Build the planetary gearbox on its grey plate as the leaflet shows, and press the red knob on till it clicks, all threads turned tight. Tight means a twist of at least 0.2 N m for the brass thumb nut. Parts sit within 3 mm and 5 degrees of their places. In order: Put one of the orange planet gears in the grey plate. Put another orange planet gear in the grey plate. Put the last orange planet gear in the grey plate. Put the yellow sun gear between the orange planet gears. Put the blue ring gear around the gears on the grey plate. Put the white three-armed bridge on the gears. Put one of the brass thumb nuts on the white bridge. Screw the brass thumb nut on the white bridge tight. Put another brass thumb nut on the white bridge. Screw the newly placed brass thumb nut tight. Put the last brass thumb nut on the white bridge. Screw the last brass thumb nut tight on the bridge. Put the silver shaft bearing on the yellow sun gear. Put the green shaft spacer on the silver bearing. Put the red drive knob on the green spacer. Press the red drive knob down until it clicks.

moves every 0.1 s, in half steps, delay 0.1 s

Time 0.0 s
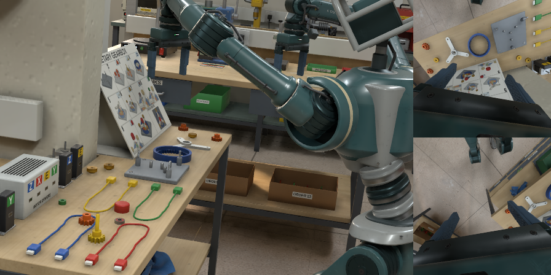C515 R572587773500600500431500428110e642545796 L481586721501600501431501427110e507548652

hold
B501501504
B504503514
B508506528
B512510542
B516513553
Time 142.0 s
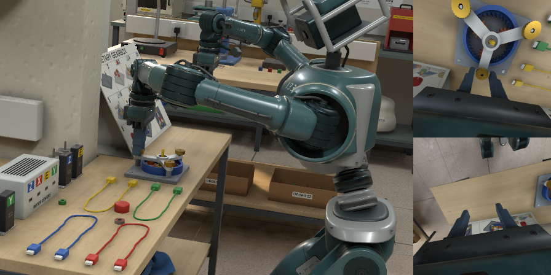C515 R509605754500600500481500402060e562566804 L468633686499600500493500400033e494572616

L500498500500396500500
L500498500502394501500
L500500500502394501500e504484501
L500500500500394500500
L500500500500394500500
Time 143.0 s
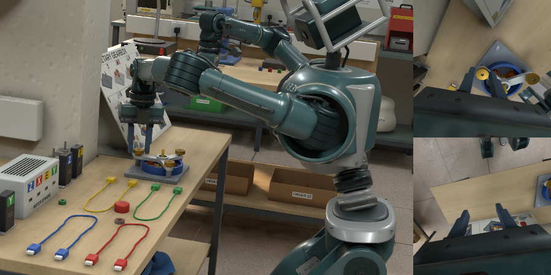C515 R509605754500600500481500402060e562566804 L468633686500600500591500541033e495565618

L500500500502394501500
L500500500500396500500
L500500500500396500500e507478510
L500500500500396500500
L500500500500396500500
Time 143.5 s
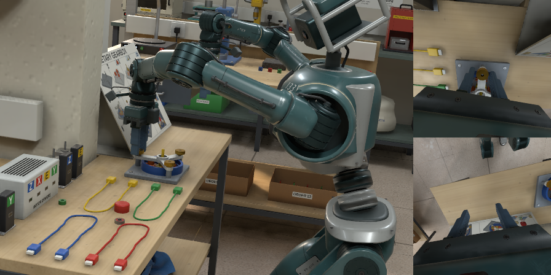C515 R509605754500600500481500402060e562566804 L468633686500600500526500596033e497561619

L500500500500394500500
L500500500500394500500
L500500500502402501500
L500500500500438500500
hold
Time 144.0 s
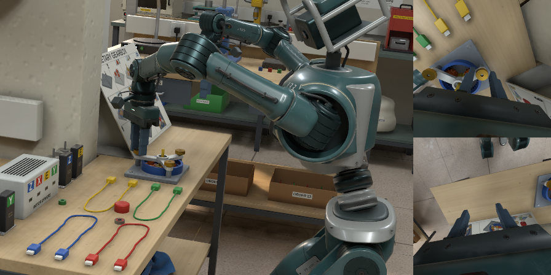C515 R509605754500600500481500402060e562566804 L468633686500600500439500579033e498557621

L500500500500498500500
L500500500500500500467
hold
hold
hold
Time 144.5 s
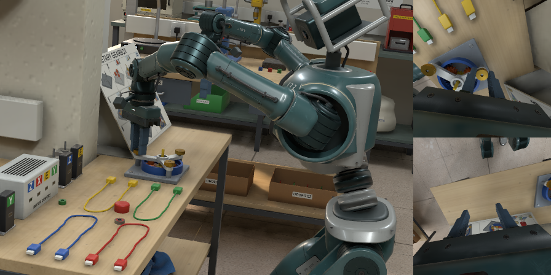C515 R509605754500600500481500402060e562566804 L467633686500600500436500576026e499556621

L500500500500508500500
L500500500500544500500e500502497
L500500500500584500500
L500500500500602500500
L501500498500602500500
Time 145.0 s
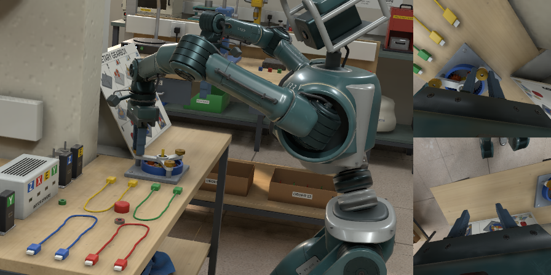C515 R509605754500600500481500402060e562566804 L467633686500600500472500596025e498558621

L501500498500604500500
L501500498500606500500
L501500498498604499500
L501500498498604499500e495512496
L501500498498606499500
